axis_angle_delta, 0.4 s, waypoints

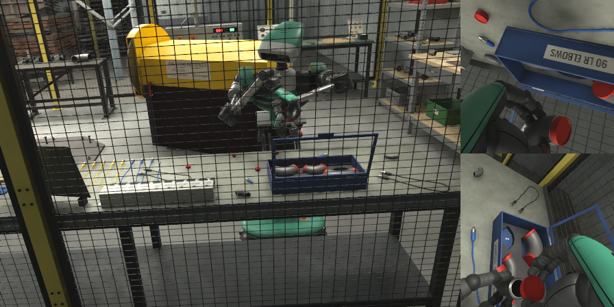R 526 -22 259, 9 1 -100, 47 88 5, 26, tips 15 25 124, 24 66 125, 7 66 125, -10 43 56, -22 42 50. L 521 -3 180, 85 51 9, -43 58 69, 25, tips 13 -30 123, 24 -69 125, 5 -71 126, -10 -43 56, -22 -42 51. Base. Camera 2184 -276 809, -92 -2 -40, 1 100 -6

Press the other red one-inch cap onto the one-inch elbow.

right position: 0.0 0.7 -0.8; rotation: 0.18 -0.28 0.94 0.3; gripper: 1.1; thumb: 0.1 1.5 -0.3; index: -0.1 -0.7 -0.2; middle: 0.0 -0.8 -0.3; ring: 0.0 0.0 0.0; little: 0.1 0.0 0.0
left position: 0.0 0.0 0.0; gripper: 1.0; thumb: 0.5 -3.5 -1.6; index: -0.3 1.9 -0.6; middle: 0.0 1.9 -0.8; ring: 0.0 0.0 0.0; little: 0.1 0.0 0.0
